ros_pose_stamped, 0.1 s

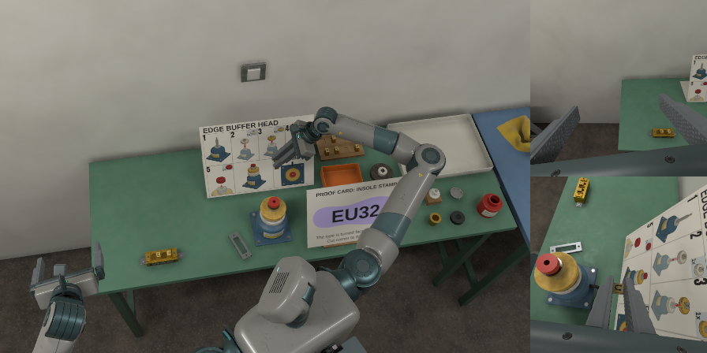R 584 -320 249, 22 52 -83, 92 -38 0, 17. L 465 402 576, 79 -21 -58, -25 -97 1, 128. Base. Camera -194 318 1878, 40 -30 -87, -54 -84 4
right_pose: {position: {x: 0.5841, y: -0.3203, z: 0.2489}, orientation: {x: -0.795, y: -0.532, z: -0.245, w: 0.161}}
right_gripper: {position: 0.0169}
left_pose: {position: {x: 0.4654, y: 0.4022, z: 0.5765}, orientation: {x: 0.881, y: -0.108, z: 0.456, w: 0.064}}
left_gripper: {position: 0.1280}
base: {forward: 0.0000, left: 0.0000, turn_left: 0.000}

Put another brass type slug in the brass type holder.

right_pose: {position: {x: 0.5814, y: -0.2496, z: 0.2509}, orientation: {x: -0.794, y: -0.531, z: -0.247, w: 0.163}}
right_gripper: {position: 0.0076}
left_pose: {position: {x: 0.4654, y: 0.4025, z: 0.5762}, orientation: {x: 0.881, y: -0.108, z: 0.456, w: 0.064}}
